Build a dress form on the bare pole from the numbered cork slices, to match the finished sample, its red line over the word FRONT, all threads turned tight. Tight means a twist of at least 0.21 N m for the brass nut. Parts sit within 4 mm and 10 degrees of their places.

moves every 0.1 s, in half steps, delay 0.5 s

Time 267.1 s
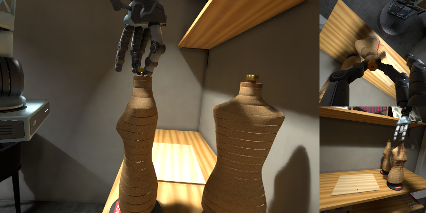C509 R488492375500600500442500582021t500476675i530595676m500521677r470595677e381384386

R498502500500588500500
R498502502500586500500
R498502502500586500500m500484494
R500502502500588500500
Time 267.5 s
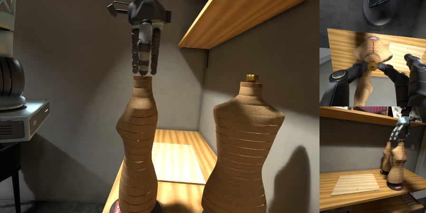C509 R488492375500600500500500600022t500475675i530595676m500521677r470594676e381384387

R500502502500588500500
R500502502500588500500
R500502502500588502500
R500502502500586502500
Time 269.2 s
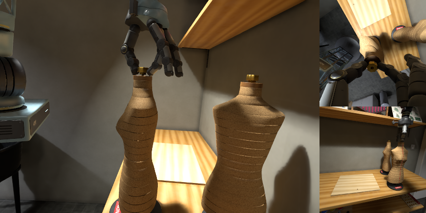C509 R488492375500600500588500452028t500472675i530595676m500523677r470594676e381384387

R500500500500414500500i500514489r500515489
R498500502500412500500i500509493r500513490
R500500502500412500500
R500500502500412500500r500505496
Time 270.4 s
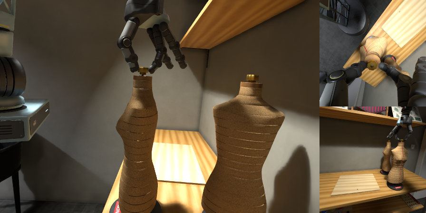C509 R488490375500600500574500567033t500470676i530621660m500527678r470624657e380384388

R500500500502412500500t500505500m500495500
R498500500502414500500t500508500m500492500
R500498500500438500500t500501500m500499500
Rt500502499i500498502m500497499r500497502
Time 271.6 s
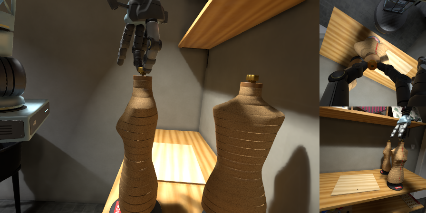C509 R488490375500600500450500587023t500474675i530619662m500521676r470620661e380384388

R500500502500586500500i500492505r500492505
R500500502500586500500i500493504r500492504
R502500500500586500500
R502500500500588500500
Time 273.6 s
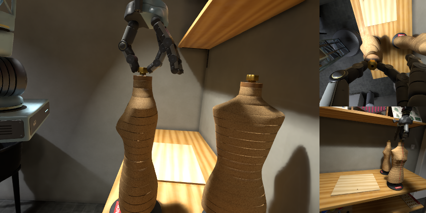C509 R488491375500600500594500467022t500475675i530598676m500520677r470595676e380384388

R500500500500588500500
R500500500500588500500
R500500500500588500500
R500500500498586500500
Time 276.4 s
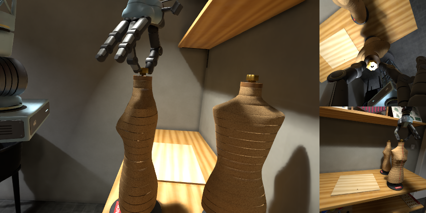C509 R488491375500600500453500412032t500471676i530620661m500526678r470621660e380384389

R502500500502412500500i500505496
R502500502500414500500
R500500502500414500500i500503497
R500498502500412500500
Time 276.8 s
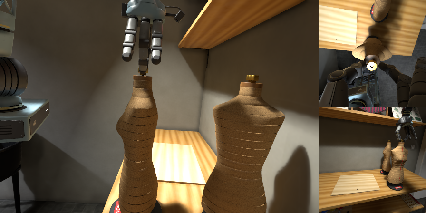C509 R488491375500600500514500401033t500471676i530621660m500527678r470623659e381384389

R500500500502412500500
R500500500502412500500
R500500500500412500500
R500500502500412500500
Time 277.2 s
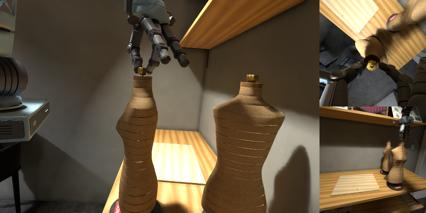C509 R488491375500600500569500428033t500470676i530624658m500527678r470624657e381384389

R500500502500412500500
R500500502502412500500
R500500500502412500500
R498500500500414500500
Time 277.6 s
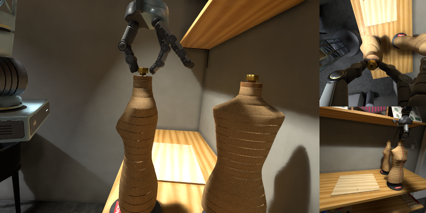C509 R488491375500600500598500482033t500471676i530625657m500527678r470625657e381384389

R498500500500414500500
R498500502500412500500
R500500500500412500500
R500500500500412500500
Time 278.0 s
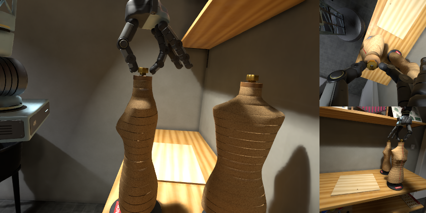C509 R488491375500600500590500543033t500471676i530625657m500527678r470625657e381384389

R500498500502412500500t500504500m500496500
R498498500502412500500t500507500m500495500
R498500500500418500500t500501500m500495500
R498500500500448500500t500498500m500495500
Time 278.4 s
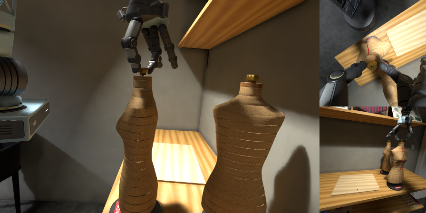C509 R488491375500600500548500588033t500471676i530625657m500527678r470625657e380384389

R500500502500480500500m500495500
Rt500503499i500499501m500497499
Rt500509498i500495504m500491497r500496504
Rt500513497i500493506m500485494r500493506
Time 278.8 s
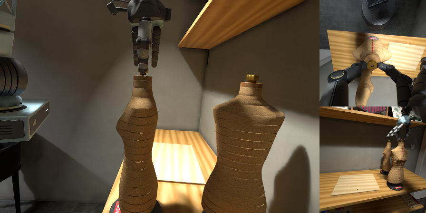C509 R488491375500600501487499599028t500473676i530625657m500524678r470625657e380384389

Rt500513496i500493506m500483493r500493506
Ri500492506m500482493r500492506
R500500500500518500500i500492506r500492506
R500500500500552500500i500492506r500492506
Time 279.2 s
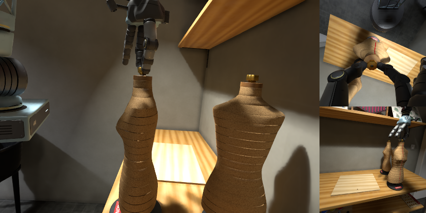C509 R488491376500600500464500593026t500472676i530625657m500521678r470625657e380384389

R502500500500578500500i500492505r500492505
R502500500498588500500i500492505r500492505
R502500500498588500500i500492505r500492505
R502500500500588500500i500492505r500492505
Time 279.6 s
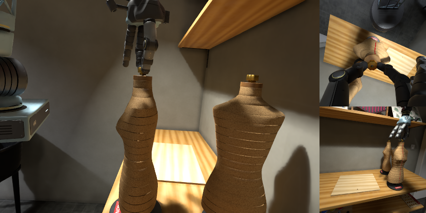C509 R488491375500600500465500594022t500474676i530617663m500520678r470617663e380384389

R502498500500588500500
R502500500500588500500
R502500500500588500500
R500498500500588500500
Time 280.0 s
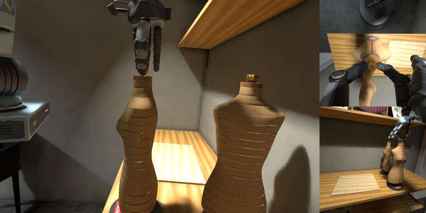C509 R488491375500600500510500599022t500475676i530607670m500520678r470607670e380384389

R500500500498588500500
R500500498498588500500
R500500498500588500500
R500500498500588500500
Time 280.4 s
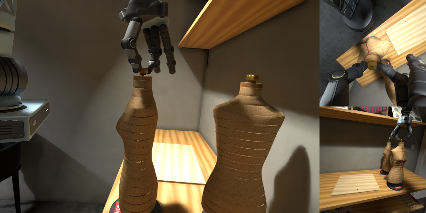C509 R488491375500600500567500575022t500474676i530599675m500520678r470600675e381384389

R500500500500588500500
R500500500500588500500
R500500500500588500500
R500500500500588500500
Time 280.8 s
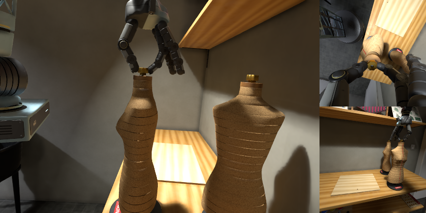C509 R488491375500600500598500521022t500474676i530599675m500520678r470599675e381384389

R500500500500588500500
R500500500500588500500
R500500500500588500500
R500498500500588500500
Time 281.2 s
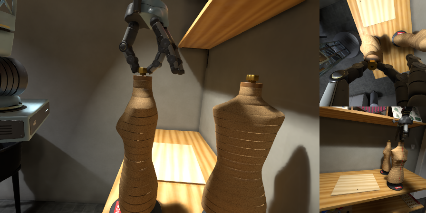C509 R488491375500600500592500460022t500474676i530599675m500520678r470599675e381384389

R500498500500588502500
R500500500500588502500
R500500500498588500500
R500498500498588500500
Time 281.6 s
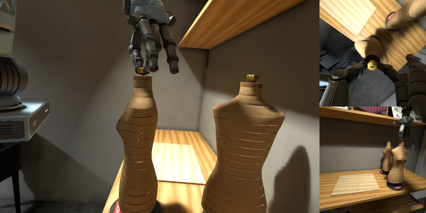C509 R488491375500600501551500414022t500474676i530599675m500520678r470599675e380384389

R500500500500588500500
R500500500500588500500
R500498500500588500500t500510497m500487495
R500500502498588500500t500504499m500495498
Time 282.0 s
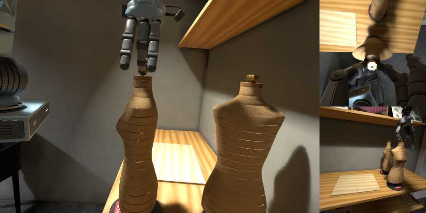C509 R488491375500600501491501400022t500474676i530599675m500520678r470599675e381384389

R500500502498588500500t500499500m500501500
R500500500500576500500
R500500500500544500500t500499500
Rt500499500m500500499
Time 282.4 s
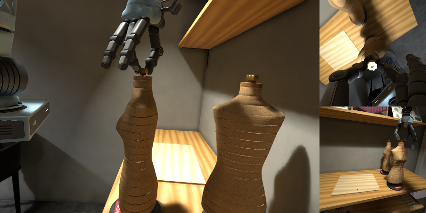C509 R488491375500600501435500424022t500475676i530599675m500520678r470599675e380384389

Rt500497500m500502500
Rt500496500m500503500
R500500500500498500500
R500500498500472500500t500499500i500506497m500503500r500506497
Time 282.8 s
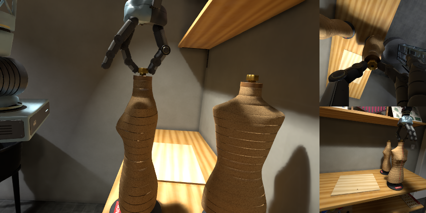C509 R488491375500600500403500474025t500473676i530599675m500522678r470599675e380384390

R500500498500440500500t500501500i500514491r500514491
R500500498502420500500i500518488r500518488
R500500500502414500500i500516488r500515489
R500500500500414500500i500513490r500511491
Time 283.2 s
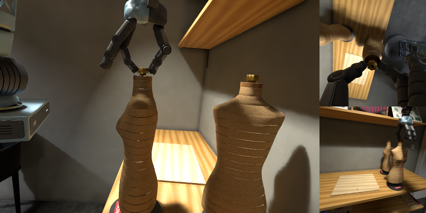C509 R488491375500600500402500480030t500471676i530599675m500524678r470599675e380384390

R500500500500414500500r500507494
R502498500500414500500i500505496r500505495
R502498498502416500500r500503497
R502500500502416500500
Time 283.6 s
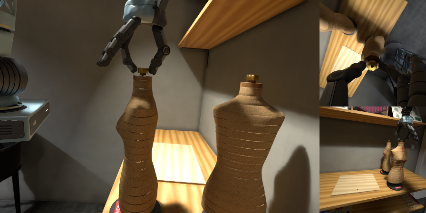C509 R488491375500600500414500449033t500470676i530611668m500527678r470611668e380384390

R500500500500414500500
R500500500500414500500
R500500500500416500500r500501500
R502500500502416500500
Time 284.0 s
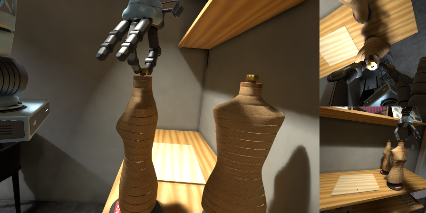C509 R488491375500600500460500409033t500471676i530624658m500527678r470623659e380384390

R502500502502414500500
R500500502502414500500
R500500502500414500500
R500500500500416498500
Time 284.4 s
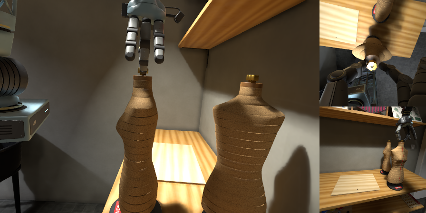C509 R488491375500600500519500402033t500471676i530624657m500527678r470624657e381384389

R502500500500416498500
R500500500500416500500
R500500502500414500500
R500500502500414500500
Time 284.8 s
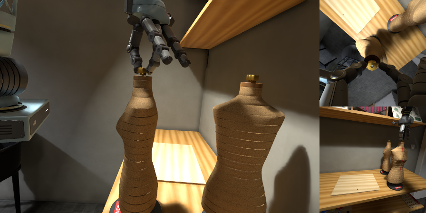C509 R488491375500600501572501430033t500471676i530624657m500527678r470625657e381384389

R500500500500416500500
R500500500500416500500
R500500500502416500500
R498498500502414500500
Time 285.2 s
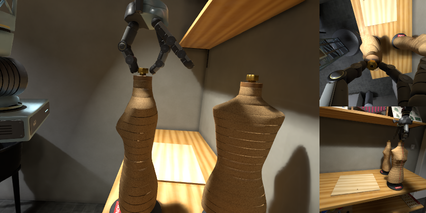C509 R488491375500600500599500483033t500471676i530624657m500527678r470625657e381384389

R498498500500414500500
R500500502500414500500
R500500502500416500500
R500500500500416500500
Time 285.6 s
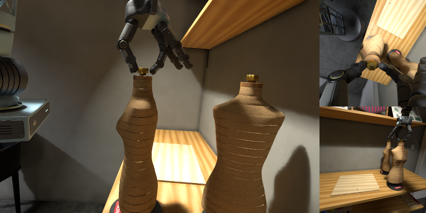C509 R489491375501600500591499542033t500471676i530624657m500527678r470625657e381384389

R498500500500416500500t500502500m500498500
R498500500500414500500t500506500m500495500
R498500500500414500500t500505500
R500500500500430500500t500499500m500495500
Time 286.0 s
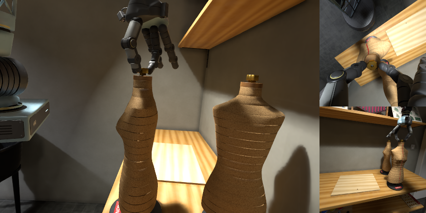C509 R488491375500600501550499587033t500471676i530624657m500527678r470625657e380384389

R500500502500462500500t500498500m500495500
Rt500501500m500499500
Rt500507499i500499500m500494498r500499501
Rt500511497i500496504m500488495r500495504
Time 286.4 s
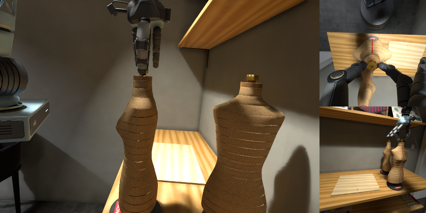C509 R488491375500600500492500600030t500472676i530624657m500525678r470625657e380384389

Rt500513496i500493506m500483493r500492507
Ri500492506r500493506
Rt500513496i500492506m500483494r500492506
Ri500492506r500492506
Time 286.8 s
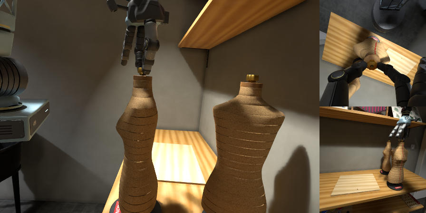C509 R488491376500600500460500592026t500472676i530624657m500521678r470625657e380384389

Rt500512496i500492505r500492505
Ri500492505r500492505
R498498502i500492505r500493505
Ri500492505r500492505
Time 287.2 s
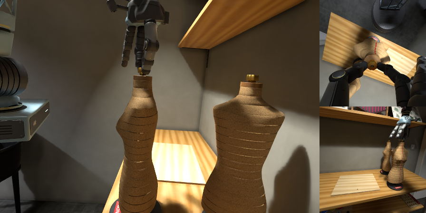C509 R488491375500600500461500592022t500474676i530618663m500520677r470619662e380384389

Ri500492504r500495503
Ri500496502r500501499
R500498502500504500500i500497501r500500499
R500500502500530500500i500497501r500499500
